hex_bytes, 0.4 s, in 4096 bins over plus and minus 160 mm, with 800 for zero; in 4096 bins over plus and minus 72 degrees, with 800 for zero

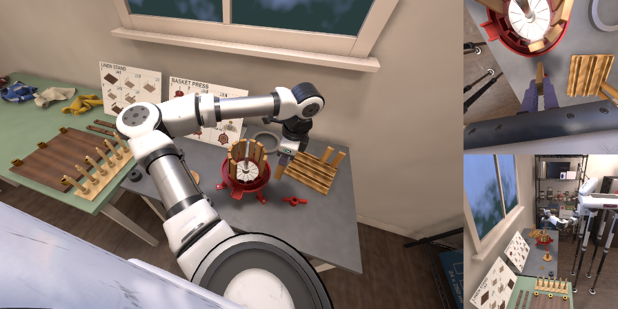R 171 452 350, 1 100 0, 42 -1 91, 11. Base. Camera 693, 0 77 64, 100 0 0

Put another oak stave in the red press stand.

C0C59D7757F3800790FFF800800800
